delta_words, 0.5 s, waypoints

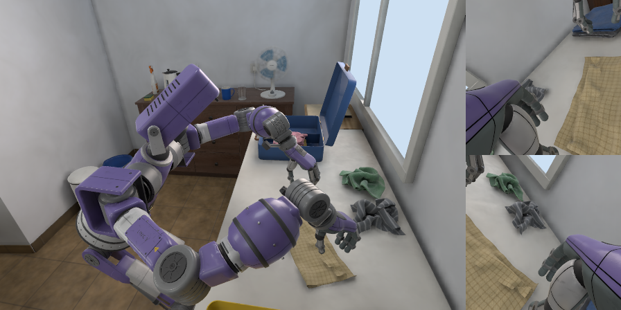R 211 557 485, -3 100 -1, 92 3 38, 40, tips 15 20 125, 21 75 126, 4 75 125, -13 75 122. L 193 557 757, -3 100 2, -86 -3 51, 41, tips 15 -19 124, 21 -75 125, 4 -75 125, -13 -75 122. Base. Camera 690, -4 49 87, 100 7 0

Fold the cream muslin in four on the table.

R down 7 away 2 tipaway 0 open 12t500492500i500507500m500508500r500508500 L left 1 down 7 near 3 ccw 3 open 12t500508500i500492500m500492500r500492500 B501500500
